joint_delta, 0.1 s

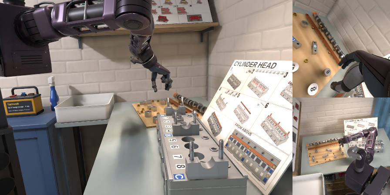R joints 103 75 -121 123 43 -66 81, 454 -327 158, -2 -7 -100, 94 -35 1, 44, tips 13 11 105, 20 68 105, 5 68 105, -8 34 55, -18 32 50. Torso joints 719. Base. Camera -203 -811 294, 74 64 -21, 65 -76 -5

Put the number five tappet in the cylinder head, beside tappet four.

R456422512510472499582501t499499500i500501500m500501500r500500500l500500500
